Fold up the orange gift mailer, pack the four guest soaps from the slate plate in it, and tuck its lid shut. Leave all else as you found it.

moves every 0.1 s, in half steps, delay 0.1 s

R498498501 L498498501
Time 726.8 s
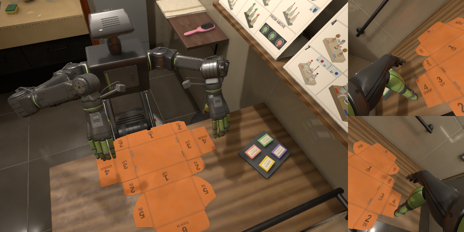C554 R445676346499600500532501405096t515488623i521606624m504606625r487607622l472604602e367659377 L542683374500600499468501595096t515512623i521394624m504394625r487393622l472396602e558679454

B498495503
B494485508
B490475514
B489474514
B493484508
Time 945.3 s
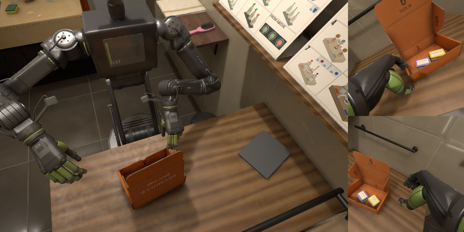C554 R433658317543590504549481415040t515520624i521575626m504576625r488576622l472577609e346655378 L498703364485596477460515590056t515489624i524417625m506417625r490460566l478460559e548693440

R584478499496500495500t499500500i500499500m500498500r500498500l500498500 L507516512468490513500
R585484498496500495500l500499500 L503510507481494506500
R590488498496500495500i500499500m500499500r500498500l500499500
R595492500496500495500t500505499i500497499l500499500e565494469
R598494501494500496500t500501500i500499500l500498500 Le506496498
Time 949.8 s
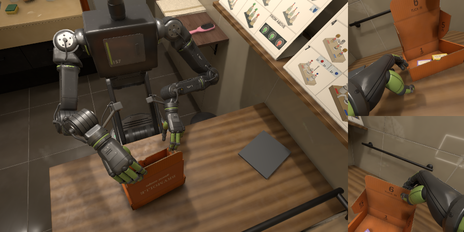C554 R478661314555583488544459420005t515536624i521556626m504556625r488554622l473555610e398684373 L499712366480587454453533582058t515489624i525414625m506417625r490460566l478460559e550700459

Rm500495500 Li496518499
Rt500502499i500497498m500500499r500496500l500497500
Rt500507497i499494497m500500499 Li496519499
R502500499t501512495i499493496m500499498
R502500499497500499500t501513495m500498499r500498499l500499499 Li496520498
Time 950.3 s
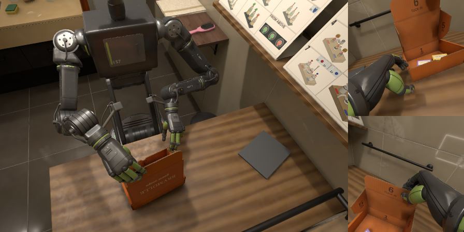C554 R478661314555583488544459420000t515538624i521553625m504553625r487550622l472551610e398684373 L499712366481587454454533582058t515489624i524415626m506417625r490460566l478460559e550700459

R500500500488500492500r500497499l500498499 Li496520498
R497502503475500486500i499493498l501498499 Li496521498
R496504506469500482500l501499500
R496506506468500480500i499492497
R495508504469502482500 Li496521497
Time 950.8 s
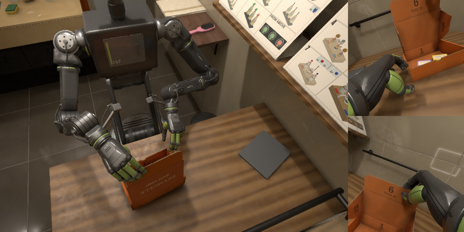C554 R478662314563573474540441430000t516539624i521554626m504552624r487549622l472551610e395691378 L499711366481587454454533582057t515489624i524415626m506417625r490460566l478460559e550700459

R495510504469502482500 Li496522497
R495514504469500482500i500490496l501498499
R494520507470500484500 Li496523497
R490528517478502487500t499510497i500490497
R485540526486502493500
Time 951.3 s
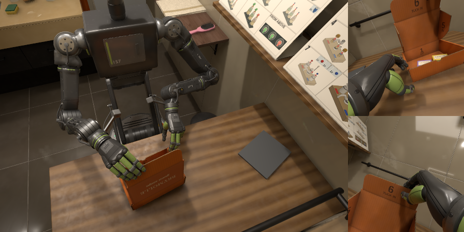C554 R477663316573553456529418450000t517540623i521556626m504552624r487548622l473551610e389701388 L499711366481587454454533582057t515489624i524416625m506417625r490460566l478460559e550700459

R486550523 Li497524497
R491560515500500500500t498506498i499491497l500498499
R496566506t499501500i499497499m500499500r500498499l500499500
R498566501t499497500i500502500m500500499r501498499l501500500 Li497525496
R498556501t500495500i500504500m500502499r500501499l499502500
